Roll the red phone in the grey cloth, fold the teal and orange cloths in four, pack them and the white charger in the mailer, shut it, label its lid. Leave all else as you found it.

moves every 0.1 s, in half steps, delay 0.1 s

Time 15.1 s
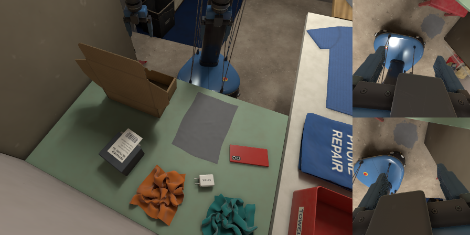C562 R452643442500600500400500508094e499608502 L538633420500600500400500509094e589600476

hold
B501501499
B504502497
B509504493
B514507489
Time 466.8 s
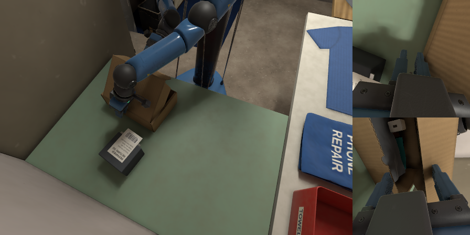C562 R462640386450538422480407468089e476627510 L438658338466594497541518589018e519590390

R495482492475500516500
R493480488477500516500
R491480485477500516500
R489484481477500516500
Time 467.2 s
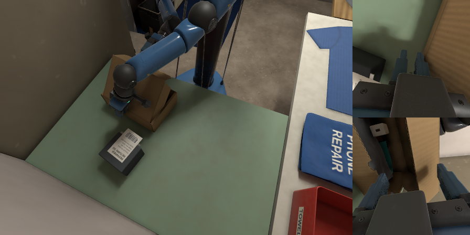C562 R462636384447519417490402484094e475627511 L438658338466594497541518589018e519590390

R487492481483500511500
R487496481490500505500
R487498481494500502500
R487498479
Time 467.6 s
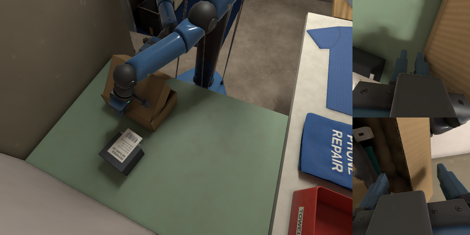C562 R459634379446503416498400497094e478628507 L438658338466594497541518589018e519590390

R484498477498500502500
R484498475496500502500
R487498479
R491500487498500502500
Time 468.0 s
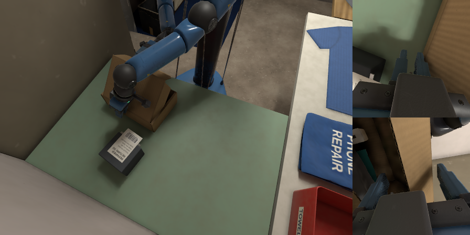C562 R455634374446500416500400500094e479629503 L438658338466594497541518589018e519590390

R496500494
hold
R500500500
hold
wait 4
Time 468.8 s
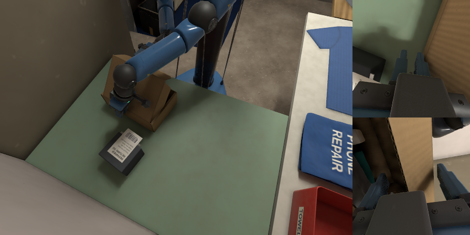C562 R454634373446500416501400500094e480629502 L438658338466594497541518589018e519590390

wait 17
R500492500502500498497
R498484498504498496500
R498482498504498496500
R498484498504500498497
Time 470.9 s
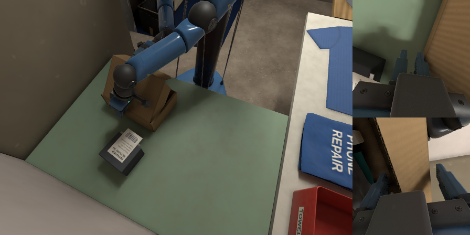C562 R454631372447503415498400498091e480629502 L438658338466594497541518589018e519590390

hold
R498496500500500500497
R500498500500500500500
R500500500500500500497
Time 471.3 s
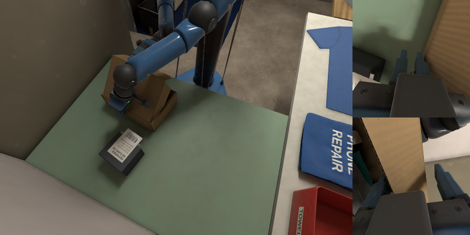C562 R454630372447504415498400497085e480629502 L438658338466594497541518589018e519590390

R500500500
R500500500500500500497
hold
R500500500500500500497
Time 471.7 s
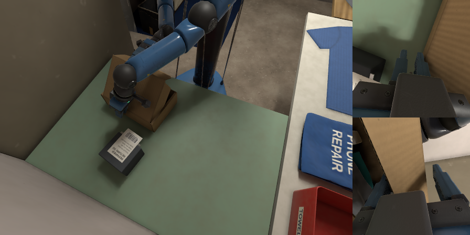C562 R454630372447504415498400497079e480629502 L438658338466594497541518589018e519590390

hold
R500498500500500500497
hold
R500500500500500500497
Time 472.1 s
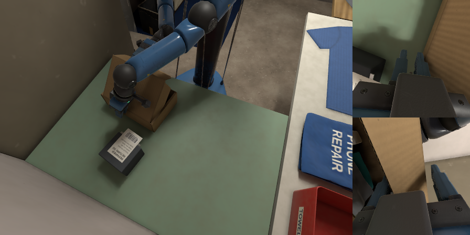C562 R454630372447504415498400497073e480629501 L438658338466594497541518589018e519590390

hold
R500500500500500500497
hold
R500498500500500500497
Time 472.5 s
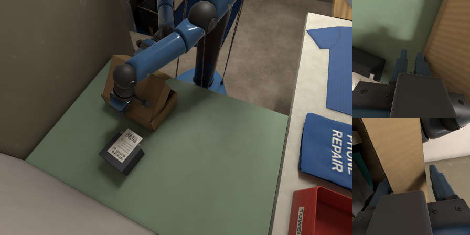C562 R454630372447504415498400497067e480629501 L438658338466594497541518589018e519590390

hold
R500500500500500500497
hold
R500500500500500500497
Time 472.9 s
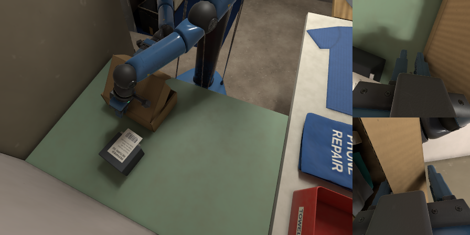C562 R454630372447504415498400497061e480629501 L438658338466594497541518589018e519590390

hold
R500500502500500500497
hold
R500500500500500500497
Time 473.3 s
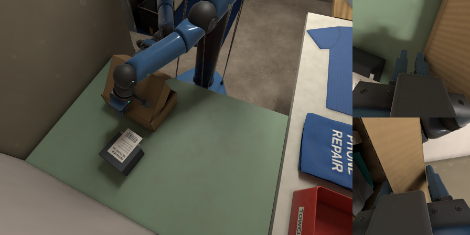C562 R454630372447504415498400497055e480629502 L438658338466594497541518589018e519590390

hold
R500500500500500500497
hold
R500500500500500500497
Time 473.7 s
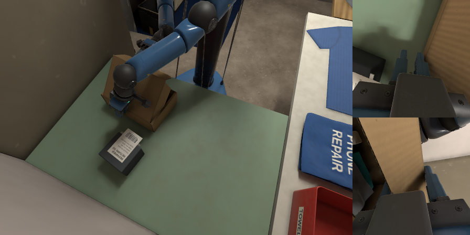C562 R454630372447504415498400497049e480629502 L438658338466594497541518589018e519590390

hold
R498502500502500500497
hold
R498502498500500500497
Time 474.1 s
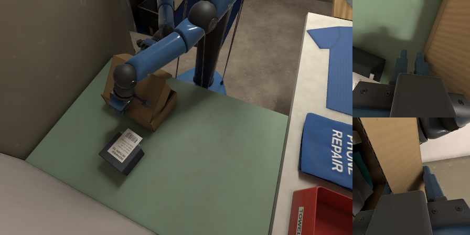C562 R454630372447504415498400497044e480629502 L438658338465594497541518589018e519590390

hold
R500502498500500498497
hold
R498502498502500500497
